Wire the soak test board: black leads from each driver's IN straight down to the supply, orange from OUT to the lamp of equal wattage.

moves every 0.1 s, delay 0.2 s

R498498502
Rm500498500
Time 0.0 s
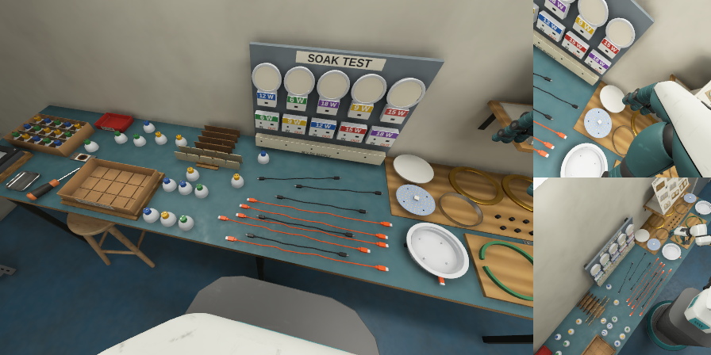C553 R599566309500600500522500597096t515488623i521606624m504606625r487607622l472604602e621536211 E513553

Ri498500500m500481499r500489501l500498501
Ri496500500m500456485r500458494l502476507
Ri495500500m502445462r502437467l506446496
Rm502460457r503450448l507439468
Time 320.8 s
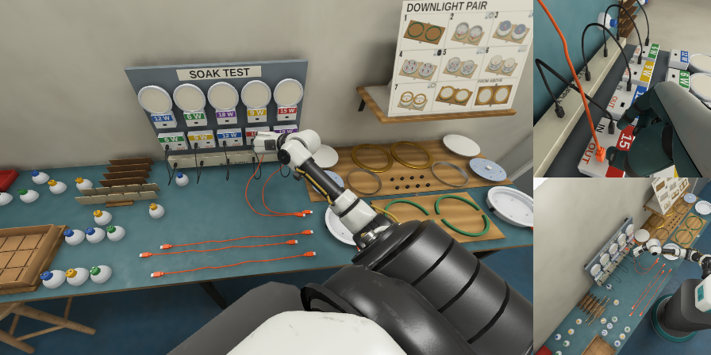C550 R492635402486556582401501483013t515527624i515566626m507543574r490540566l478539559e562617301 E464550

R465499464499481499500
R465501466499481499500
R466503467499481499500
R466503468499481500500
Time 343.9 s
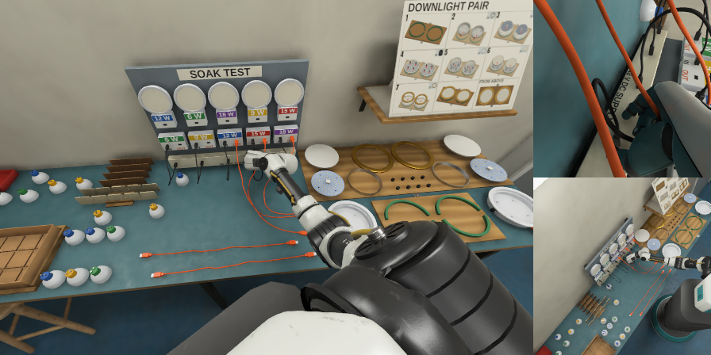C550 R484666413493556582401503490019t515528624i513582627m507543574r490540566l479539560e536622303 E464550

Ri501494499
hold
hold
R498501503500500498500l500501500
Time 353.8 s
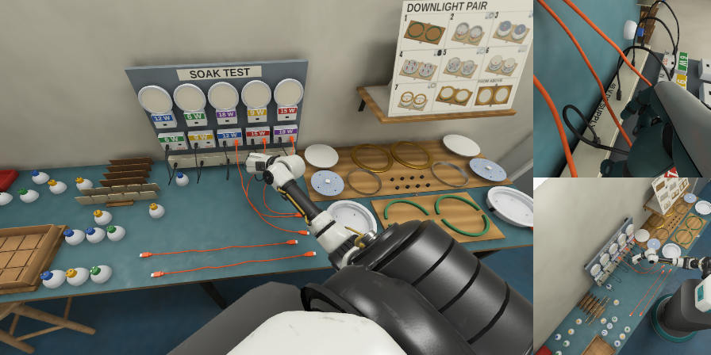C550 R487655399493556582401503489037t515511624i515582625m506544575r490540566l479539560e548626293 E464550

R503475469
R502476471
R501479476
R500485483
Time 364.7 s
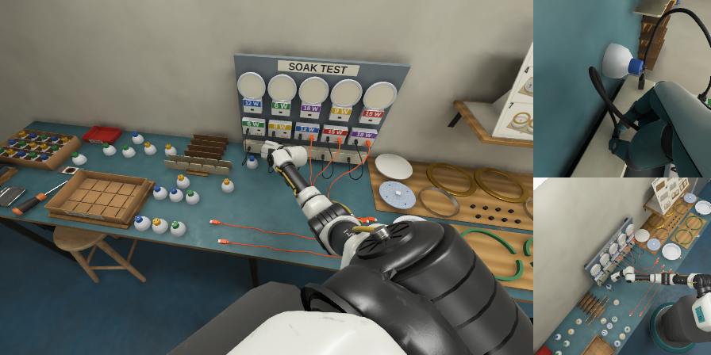C550 R504666427517556581402508515000t516538624i516558625m507545563r490542556l478542551e537618311 E464550

Rt499479501i499519501l500499505
R499496496t499487500i499511500m500500502r500501503
R498495493t500496500i500503500m499499505r500500501l500500504
R498494492t500501500i500499500l500500504
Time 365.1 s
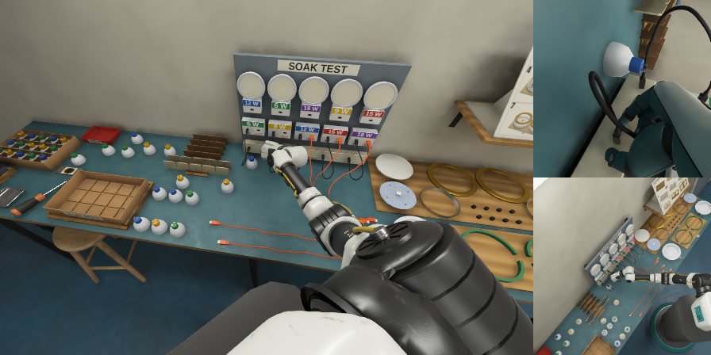C550 R504666426517556581402508515022t515521624i515573625m507544569r490540565l478540556e537619309 E464550

R498492490l501500504
R497488486l501500503
R496484477
R495479469l500500499
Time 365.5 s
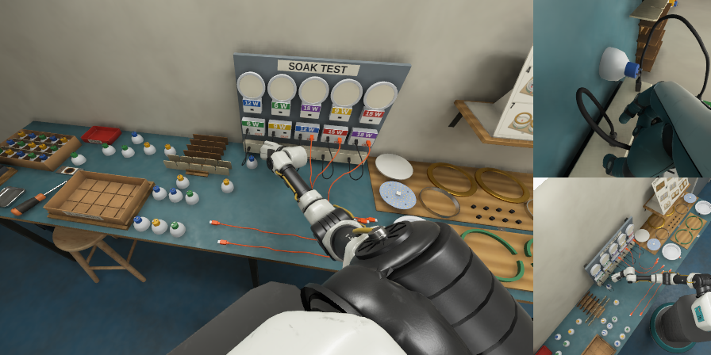C550 R503664424517556581402508515026t515518624i515576625m506543574r490540566l479539561e538620307 E464550

R493475461
R492470457501501500500l500500498
R491468457
R491468461
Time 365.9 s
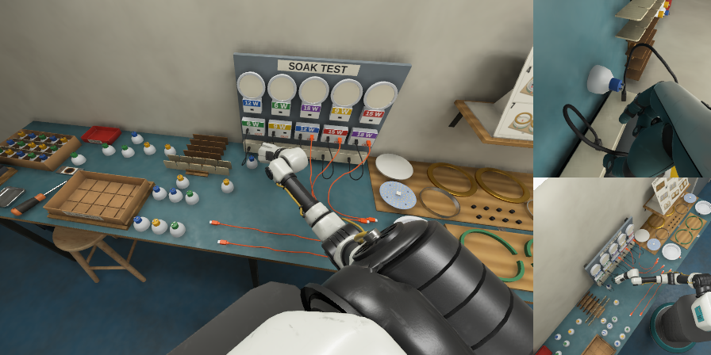C550 R501656412517556581402508515026t515518624i515576625m506543574r490540566l479539561e545625297 E464550

R492473469
R494480478
R497490489
R499496496
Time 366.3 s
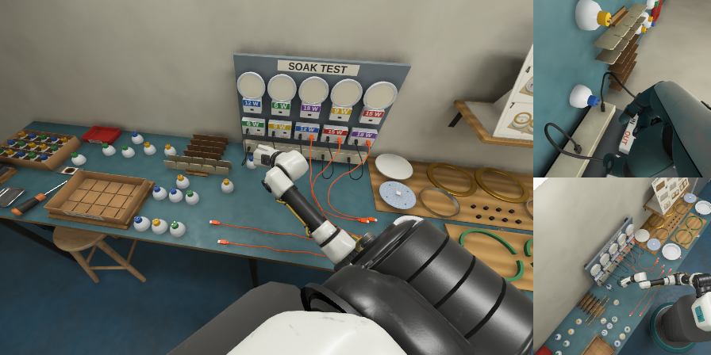C550 R498644396518555581402508516026t515518624i515576625m506543574r490540566l479539560e551628287 E464550

hold
R499499500
R498499499500499499500t500505500i500495500
R494499495500496499500
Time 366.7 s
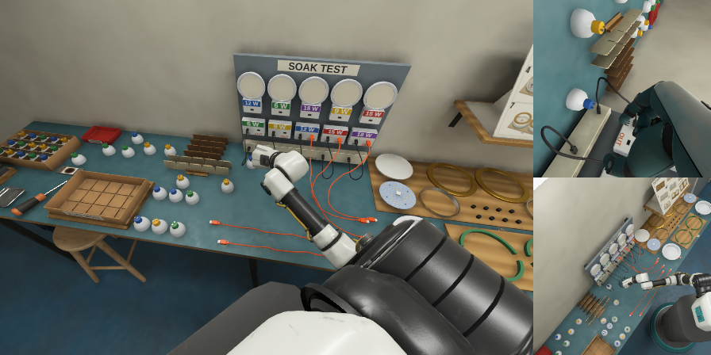C550 R498642393518556581402508516026t515518624i515576625m506543574r490540566l479539560e551628285 E464550

R490499491499492500500i500495500
R486499487499488500500t500504500i500495500
R483499484499485499500i500495500
R480500482498483499500t500499500i500499500
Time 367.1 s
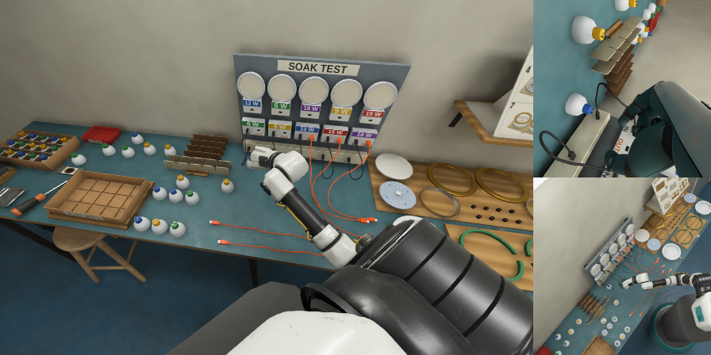C550 R495642392514556582401509510019t515523624i515572625m506543574r490540566l479539560e552628285 E464550

R479501480498481500500t501509498i501490498m500501499r500501499l500500499
R479500480498481500500t500502500i500499500m500501500r500501500
R480500480498481500500t501510498i501490497m500500499r500500499l500500499
R480500481498481500500t499498501i499503501m500500501r500500501
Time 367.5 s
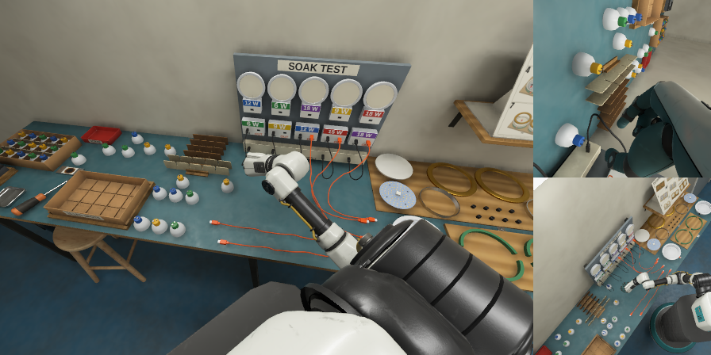C550 R487642384494558582401510486014t515526624i516567625m506543574r490540566l479539560e554627285 E464550

R480501480498480500500
R480501480499481500500
R480501481499481501500l500500501
R480501481498481501500t500499500
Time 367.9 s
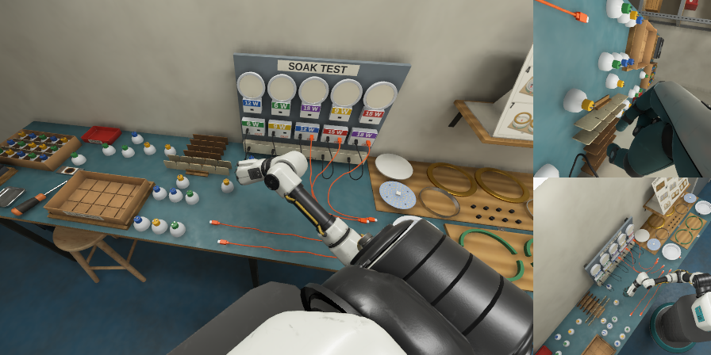C550 R478643376472560575409509459010t515529624i516565625m506543574r490540566l478539559e556626288 E464550

R482502481498481501500
R483502481499481501500
R483502481499481501500
R483503481498481502500
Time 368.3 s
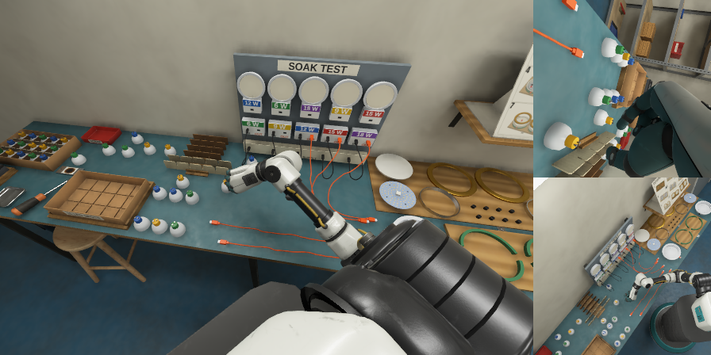C550 R469644367452560564424508436013t515527624i515566626m506544574r490540566l478539560e554625290 E464550

R484504482498481502500
R485506482499481502500
R485508481499481502500
R485511482499481503500
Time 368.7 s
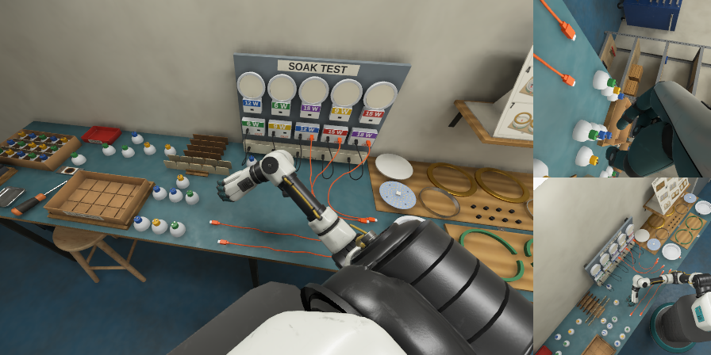C550 R462646359435560547444505417013t515527624i515566626m506544574r490540566l478539560e549626294 E464550

R486514482498482503500
R488520483498484502500
R491524485499487502500
R495523490500491501500
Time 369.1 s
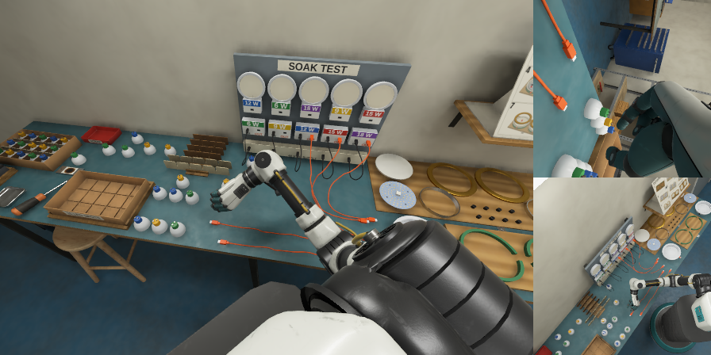C550 R455651351422557527469502405013t515527624i515566626m506544574r490540566l478539560e540626295 E464550

R498518494500496500500
R499510497
hold
hold
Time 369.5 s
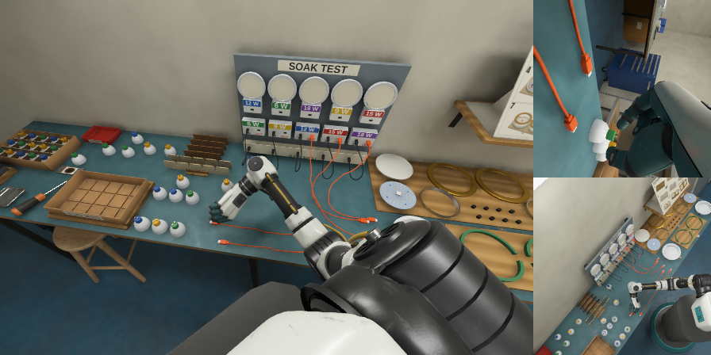C550 R453661346418556515482500402013t515527624i515566626m506544574r490540566l478539560e534627295 E464550

hold
R500509499
R500521499500499500500
R500528499
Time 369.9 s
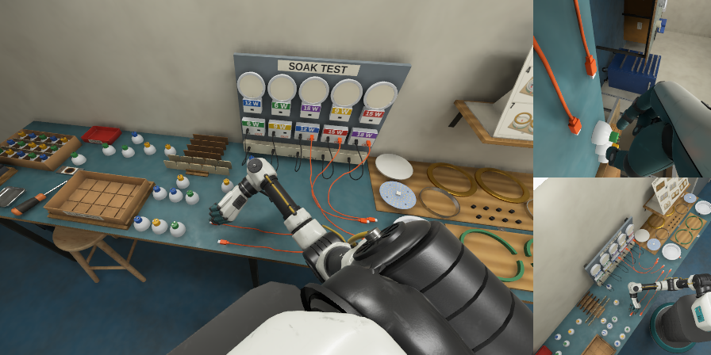C550 R453662346419556515482500402013t515527624i515566626m506544574r490540566l478539560e533627295 E464550

R500528500
R500523499
R500515498
R500507499
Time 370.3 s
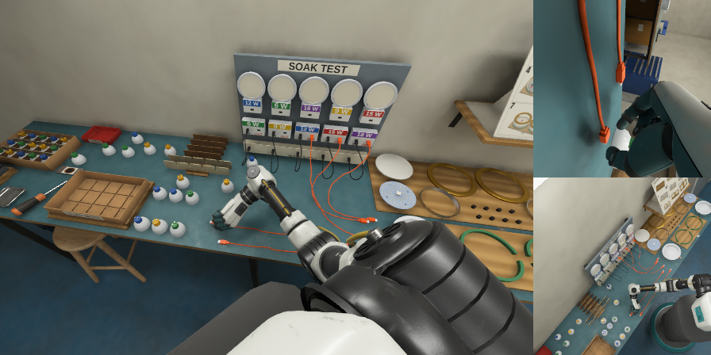C550 R453674346418556514483500401013t515527624i515566626m506544574r490540566l478539560e530627295 E464550

hold
Rt501500500
hold
Rt501505500i501494500
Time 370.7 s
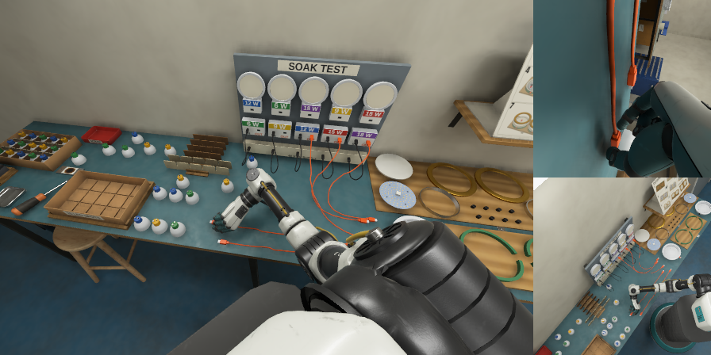C550 R453677346418555514483500401013t514527624i515566626m506544574r490540566l478539560e528627296 E464550

hold
Ri501493499
Rt500504500i501491499
Rt500504500
Rt500504500i501492499
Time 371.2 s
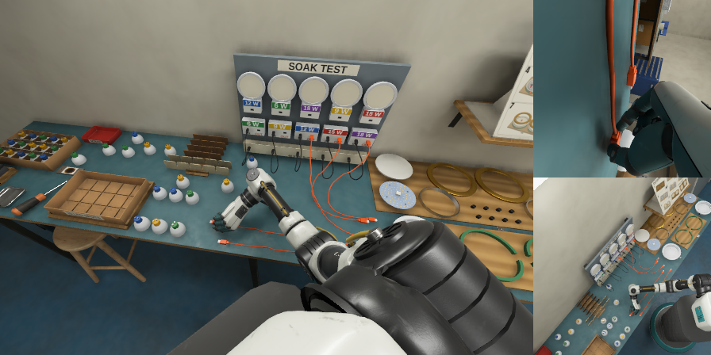C550 R453677346418555514483500401007t515531624i515564626m506544574r490540566l478539560e529627296 E464550

Rt500504500i501491499
Rt501500500i501494499
Rt501506498i502489496m500500499r500500499l501500499
Rt502513495i503483493m500500497r500500497l501500497
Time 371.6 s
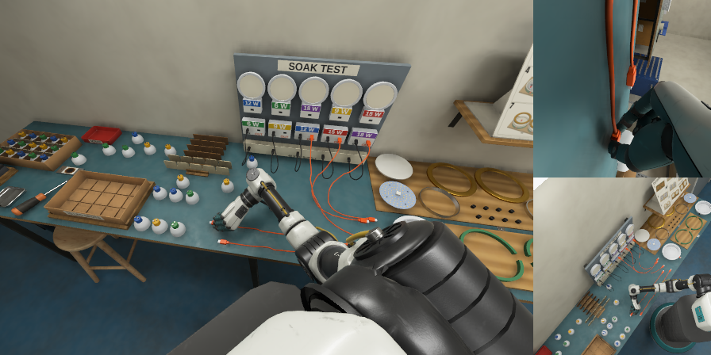C550 R453677346418555514483500401003t515534625i515561627m506544574r490540566l478539560e529627296 E464550

R500499500t502517494i504480492
R501489501500501499500m500500497r500500497l501500497
R501477503500502499500i503481493m500500497r500500497l501500498
R503464507500504499500t501514495i501484494m500500497r500500497l500500498
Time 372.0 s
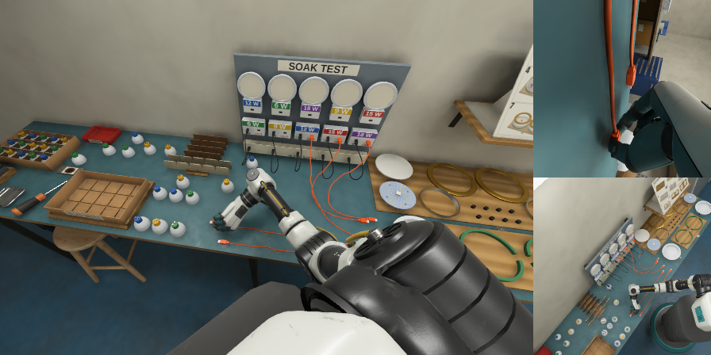C550 R453676346418556514483500402001t515535624i517559626m506544572r490540563l479539557e529627296 E464550

R506458511500508500500t501509497i500490496m500500497r500500497l500500498
R510455516501513499500t501507498i501491497m500500497r500500497l500500498
R512455520501516499500t502510497i502490497m500500497l500501498
R514460521500518499500t502509497i502491497m500500497r500501498l500501498
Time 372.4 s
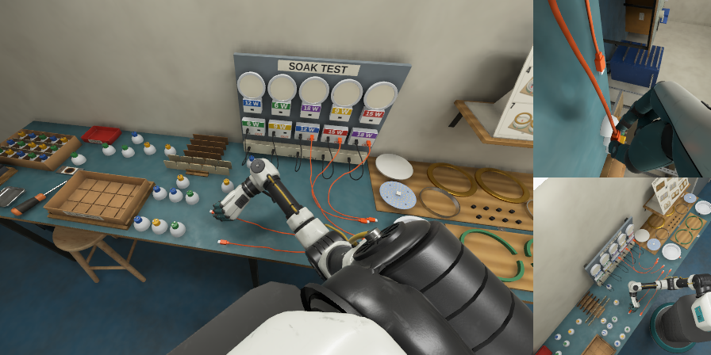C550 R455662350420557522474500403002t515534624i516558626m506544568r490540560l479539555e535627295 E464550

R516464522500519499500t502511497i502489497m500500497l500501498
R517469522501519499500t501512496i501487496r499501498
R518472523501519499500t502514496i502485495m500501498r499501499l500501499
R519475524501519499500t502516495i503484494
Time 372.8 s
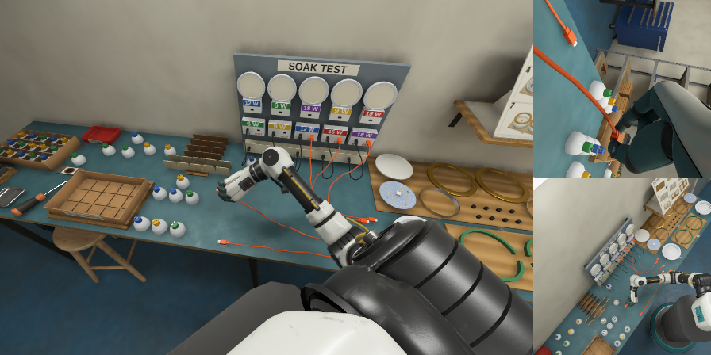C550 R462646360430558542450501414002t515535624i516559626m506544564r490541558l479541552e548624297 E464550

R520478524501518499500t502511497i502489496r500501499l500501499
R521481526501519499500t501508498i500491497r500501499
R522484526500519500500i500491497r500502499
R523486526500519500500t501509497r500501500
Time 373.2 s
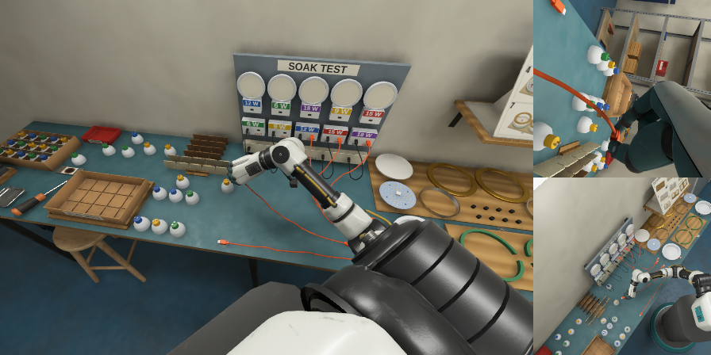C550 R471636372445559559428503430002t515535624i517559626m506545563r490542556l478542551e559619299 E464550

R525488527501519500500
R526491528501519500500
R526493528501518500500t502511497i502489497
R527496529501519500500t502513496i502487496
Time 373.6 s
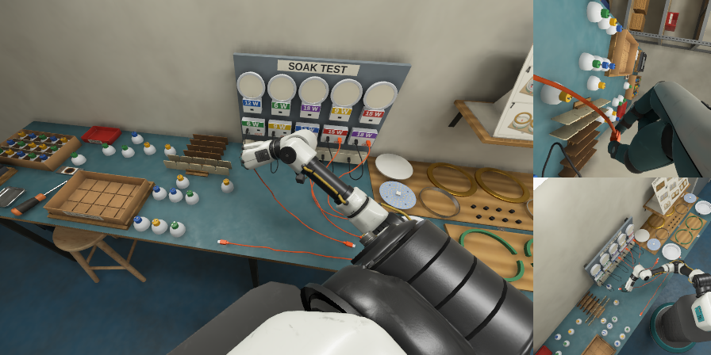C550 R482631384464559572412503453002t515534624i516559626m506545563r490543556l478542551e567614301 E464550

R528499530501519501500t502514495i502486495
R529502530501519501500t502512496i502487495
R530505531502519501500t501514496i502485495
R530509533502519501500t502516495i503484494
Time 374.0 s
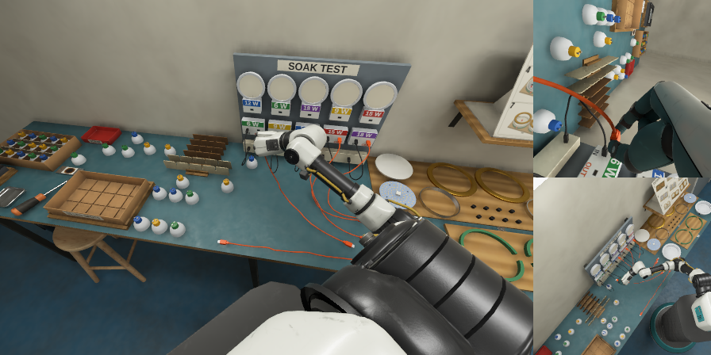C550 R495630397484558580402502479002t515535624i516558626m506545563r490543556l478542551e571611301 E464550

R529513533501518501500t502518494i503483493
R525516531501515501500t502517494i503482493
R519516528501512500500
R512513521501508500500
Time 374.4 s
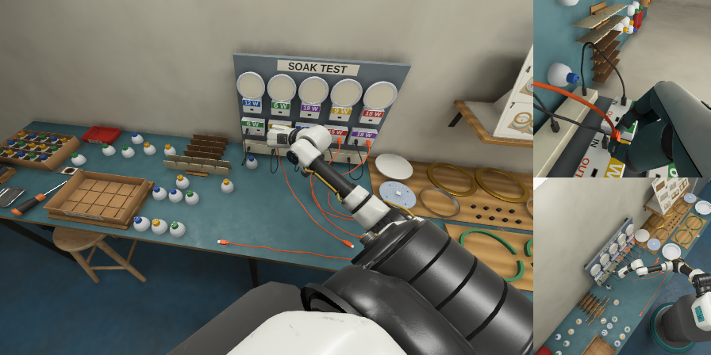C550 R509635411504557582400500505001t515535624i516558626m506545563r490543556l478542551e568613302 E464550

R507508515501505500500
R503504507t502514495i503485495
Rt501509497i502490497r500500499
Rt501508498i501492498
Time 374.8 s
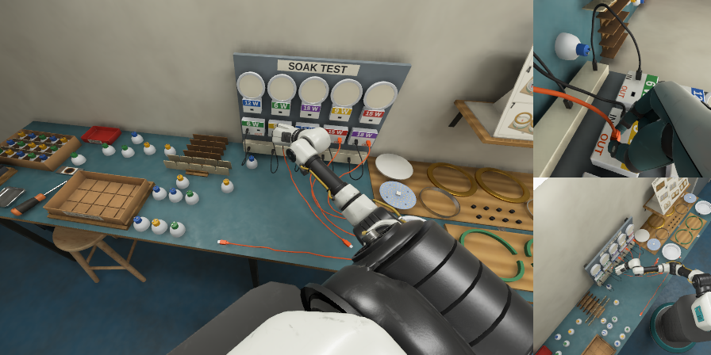C550 R514640420512556582401500515002t515535624i516558626m506545563r490543556l478542551e562615304 E464550

R499498499r499500500
Ri501490497r500500501l500500501
R500497501498498503500t501509497
R501496503497496506500
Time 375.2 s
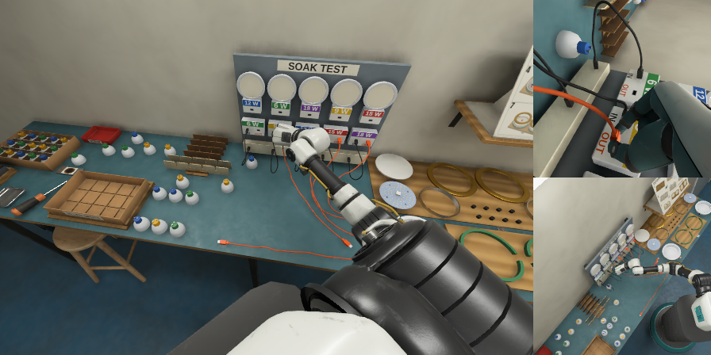C550 R514641420513556582401500515002t515535624i516559626m506545563r490543556l478542551e561615305 E464550

R501496505498497505500t501511496i502489496r500500499l501500500
R501498504t501509497i502490496
R500498504
R500497504
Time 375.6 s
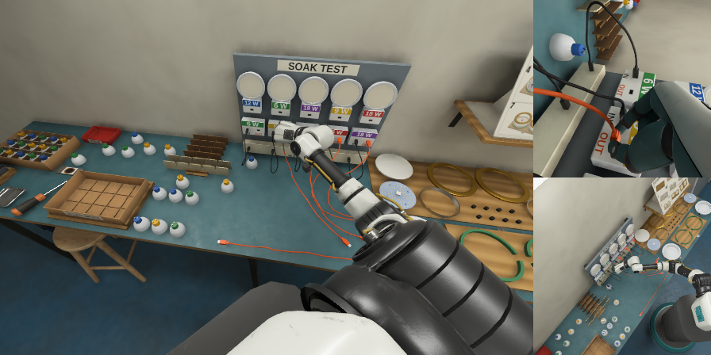C550 R514640422506559580401494512002t515535624i516559626m506545563r490543556l478542551e563612307 E464550

hold
R500499502t500513496i501490497
Rt500515495i501488496
Rt501517494i502486495
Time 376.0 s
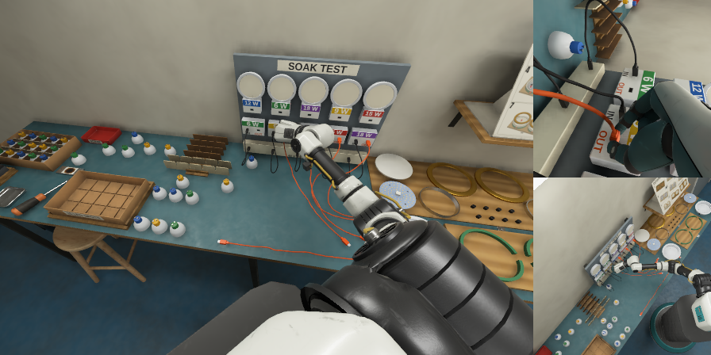C550 R515640424506559580401494512002t516534624i516558625m506545563r490543556l478542551e562612308 E464550

Rt501519493i503483493
R499498499t502521493i504481493
R499498497i503481493
R499499497501502499500
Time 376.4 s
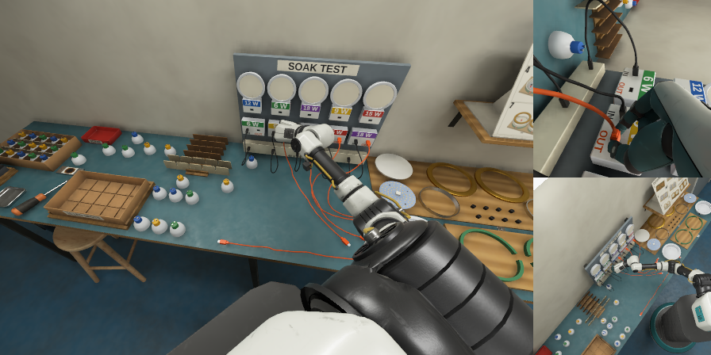C550 R515640424506559580401494512002t516535624i516558625m506545563r490543556l478542551e562612308 E464550

R498499498501503500500t501513495i500485494
R499498501501502500500t501508498i501490497
R500498504
Rt501510497i501489497
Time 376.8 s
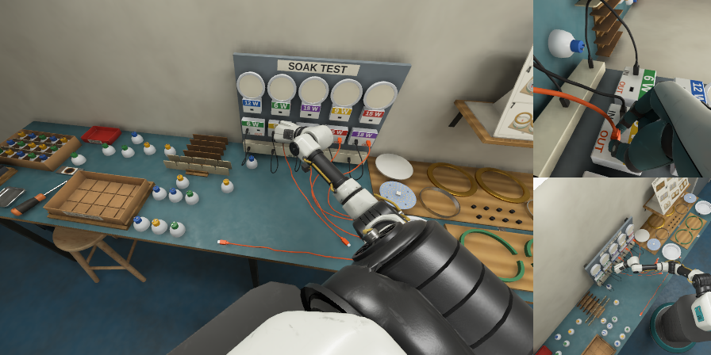C550 R515640423508559581401494514001t515535624i516559626m506545563r490543556l478542551e562613307 E464550

Rt501513496i502488496
Rt501515495i502485495
Rt501516494i503483494
Rt501518493i503482493
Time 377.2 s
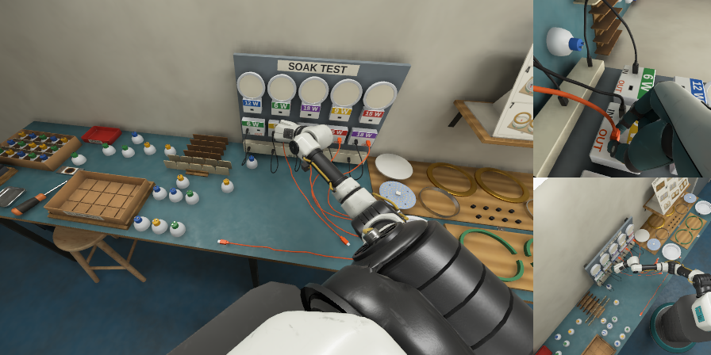C550 R515640424508558581401494514002t516535624i516559626m506545563r490543556l478542551e561613308 E464550

Rt501520492i503480492
hold
hold
Rt501519493
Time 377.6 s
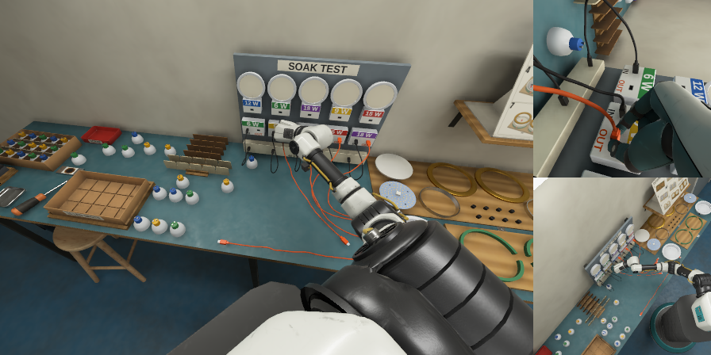C550 R515640424508558581401494514001t516536624i516559626m506545563r490543556l478542551e561613308 E464550

hold
Rt501522491i504477490
R500499501500500498500t502524490i505475489
R501499502500500497500
R502499503i502474488
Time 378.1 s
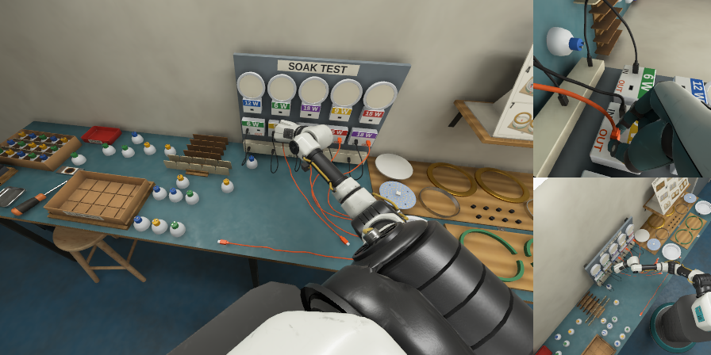C550 R515640424509558581401495514001t516536624i518558626m506545563r490543556l478542551e561613308 E464550

R503499505
R504499507
R503499507
R503499506
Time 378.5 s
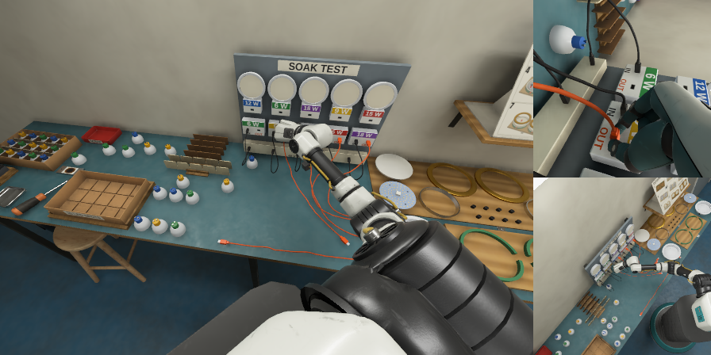C550 R516640425510558581401497514001t516536624i517558626m506545563r490543556l478542551e561613309 E464550

hold
hold
Rt501522491i503474489
R501499503t501511497i501487496
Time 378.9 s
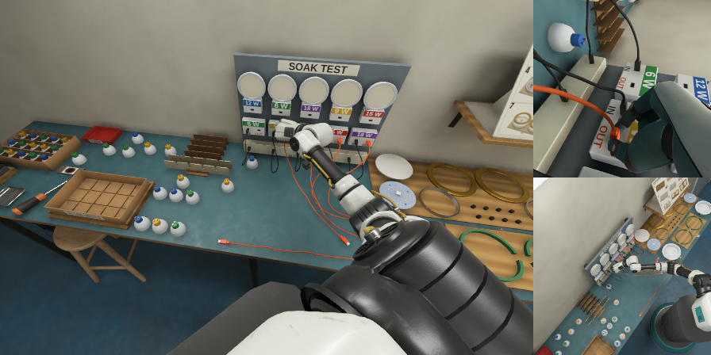C550 R516640426509558581401496514001t516536624i518559626m506545563r490543556l478542551e560612310 E464550

R500499501t500499500i501500500
Rt500497500i501502500
R500499500500500500500t500496500i500504500
R499498498t499491500i499507499m500499503r500499502l500499502
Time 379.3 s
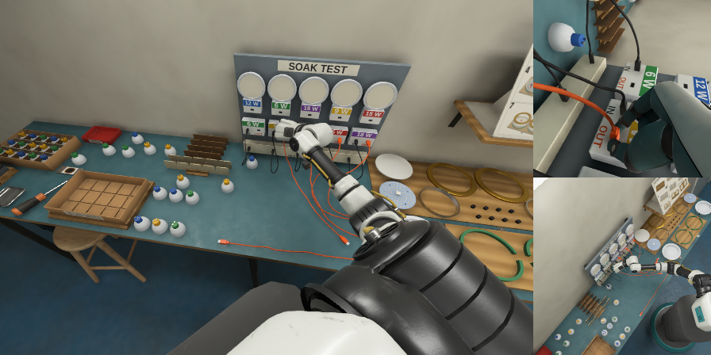C550 R516640426510558581401497514002t517535624i518561627m506545563r490543556l478542551e560612309 E464550

R498496496t499494500i498507498m500499506r500499504l500498503
R498495494i498503499m500500506r500497505l501498506
R498494492t499499501m500500506r500499506l500499504
R498491489m500500502l500500503
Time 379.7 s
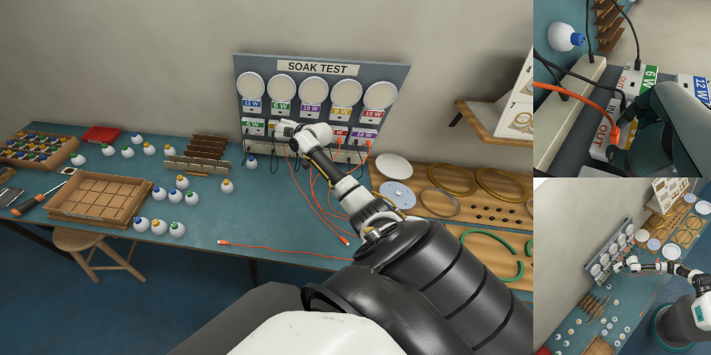C550 R515640425509558581401496514013t516528624i516568625m506544567r490541559l478540553e560612308 E464550

R498489487m500500502r500501503l500500502
R495488482500497499500i500499500m500500502r500500502
R491488476499494499500r500500502
R484489467499490499500m500500502l500500501
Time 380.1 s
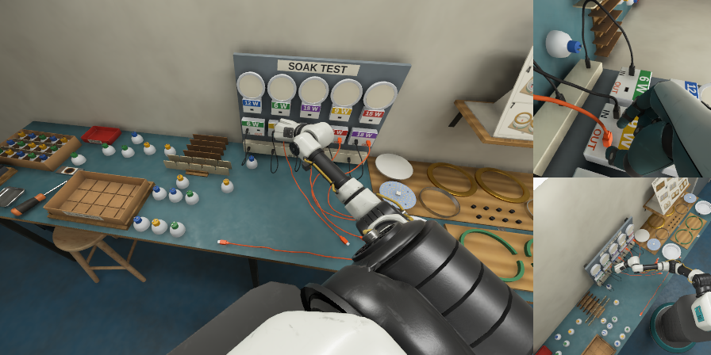C550 R515637421509558581401497514014t515527625i515568625m506544571r490541564l478540558e563612306 E464550

R478491461499486498500m500500502r500500501
R474495458499482497500
R472498457499480497500l501499501
R473501458499480498500
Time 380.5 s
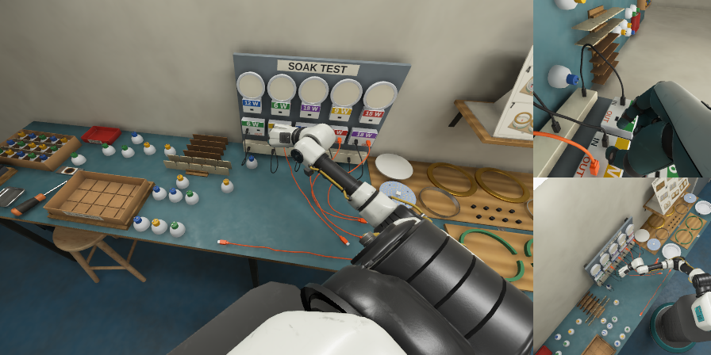C550 R507633407498559581400499497013t515527625i516567626m506544573r490541566l478540559e572610303 E464550

R473503459499480498500
R473505460499480498500
R474506461499480499500
R474506461499480499500
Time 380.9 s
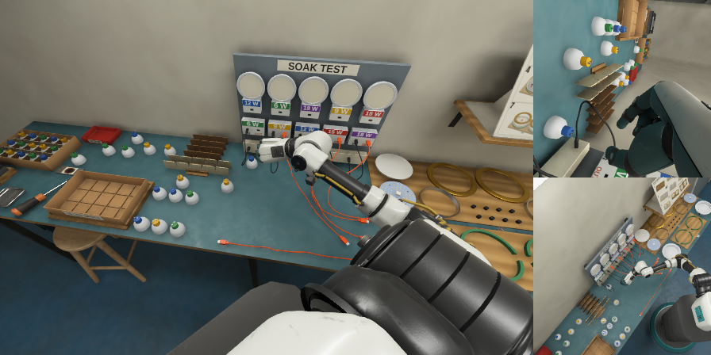C550 R495634389477560576405503469013t515527625i516567626m506544574r490540566l479539560e577607300 E464550

R475506461499480499500
R477506462499480500500
R478507463500480500500
R479508463500480501500
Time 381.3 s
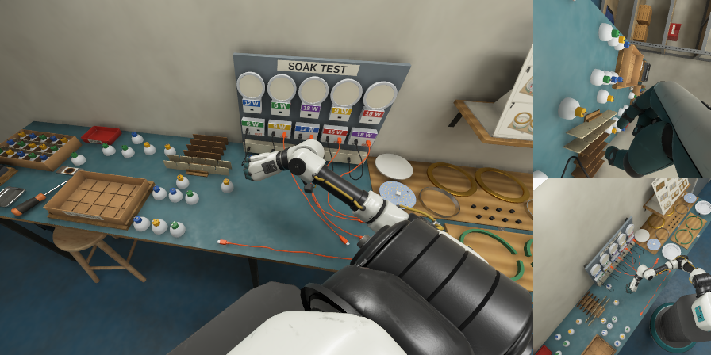C550 R484637372458561567418504444013t515527625i516567626m506544574r490540566l479539560e577610297 E464550

R479509463499480501500
R481509464499480501500
R481510465500479502500
R483511466500480502500
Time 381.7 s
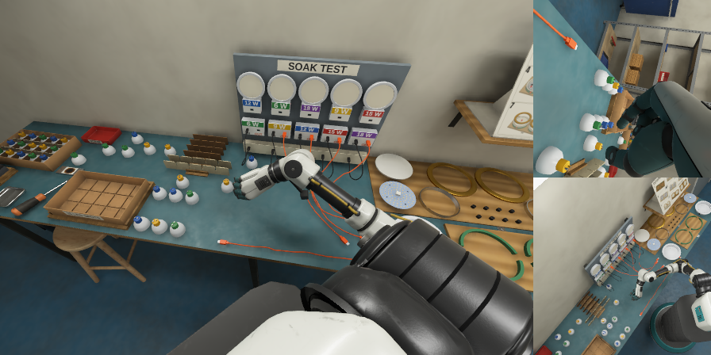C550 R475641356440561551437503422013t515527625i516567626m506544574r490540566l479539560e572615294 E464550

R483513466499481502500
R484517465499480502500
R485520467500481502500
R488524471500483502500
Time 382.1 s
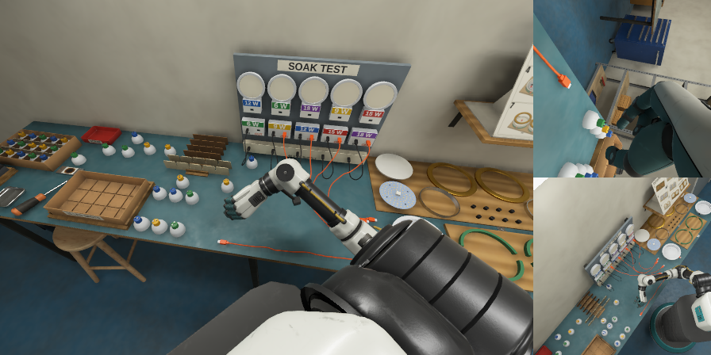C550 R468647341425559532462502408013t515527625i516567626m506544574r490540566l479539560e563622290 E464550

R491527475499486502500
R494524483499491501500
R497519491499495500500
R499511497500498499500
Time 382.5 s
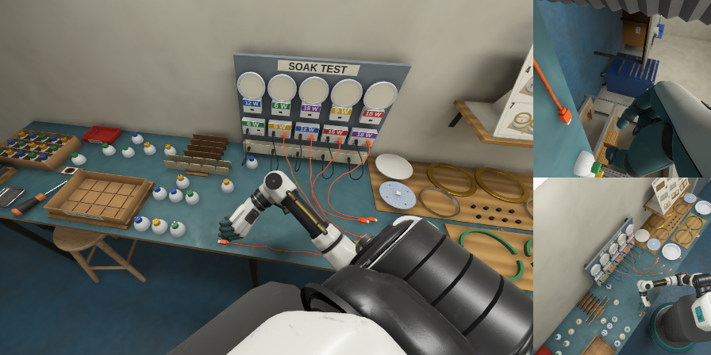C550 R463658329418556513484500401013t515527625i516567626m506544574r490540566l479539560e552628284 E464550

R499503499
hold
hold
hold
hold
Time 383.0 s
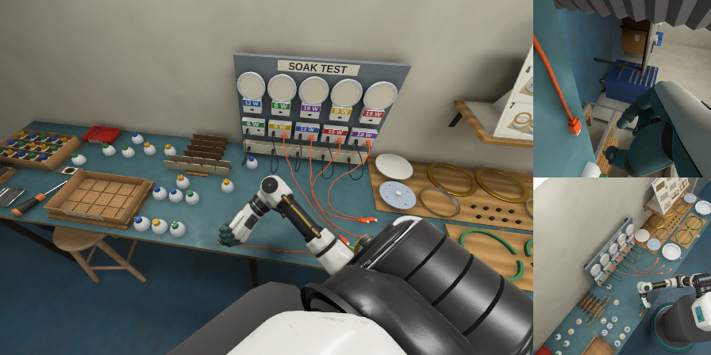C550 R463662327418556511487500401013t515527625i516567626m506544574r490540566l479539560e548630282 E464550

R499499500
R499499501
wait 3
R500510499i500499500
R500522498
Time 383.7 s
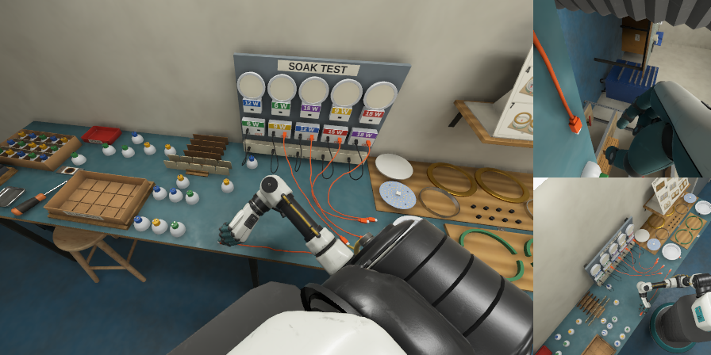C550 R463662328418556511487500401013t515527625i516567626m506544574r490540566l479539560e548630283 E464550

R500528498
R499528499
R499523499
R499516499
